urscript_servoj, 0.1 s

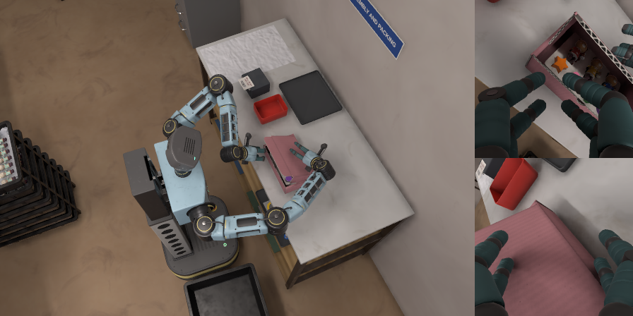R joints 94 21 -95 54 -39 66 -113, 604 0 898, -3 77 -64, 70 -45 -56, 99, tips 19 -58 131, 19 58 131, -19 58 131, -19 -58 132. L joints 116 22 -98 132 -109 100 67, 408 58 919, 68 17 -71, 60 -69 40, 18, tips 18 17 131, 19 -17 131, -19 -17 131, -19 17 131. Torso joints 543. Base. Camera 90 -712 2519, 12 44 -89, 95 -32 -3
servoj([1.6323, 0.3661, -1.6593, 0.9364, -0.6823, 1.1550, -1.9741]) # right
rq_move(28) # right
set_thumb([0.019, -0.058, 0.131]) # right
set_index([0.019, 0.058, 0.131]) # right
set_middle([-0.019, 0.058, 0.131]) # right
set_ring([-0.019, -0.058, 0.132]) # right
servoj([2.0193, 0.3823, -1.7167, 2.3002, -1.8976, 1.7372, 1.1718]) # left
rq_move(215) # left
set_thumb([0.018, 0.017, 0.131]) # left
set_index([0.019, -0.017, 0.131]) # left
set_middle([-0.019, -0.017, 0.131]) # left
set_ring([-0.019, 0.017, 0.131]) # left
set_torso([0.543])
set_base([0.000, 0.000, 0.0000])

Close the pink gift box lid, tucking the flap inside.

servoj([1.6326, 0.3676, -1.6602, 0.9407, -0.6845, 1.1512, -1.9741]) # right
rq_move(27) # right
set_thumb([0.019, -0.058, 0.132]) # right
set_ring([-0.019, -0.058, 0.131]) # right
servoj([1.9876, 0.3373, -1.5464, 2.1559, -1.7134, 1.7384, 1.3704]) # left
rq_move(213) # left
set_thumb([0.018, 0.018, 0.131]) # left
set_middle([-0.019, -0.018, 0.131]) # left
set_base([0.000, 0.000, 0.0002])
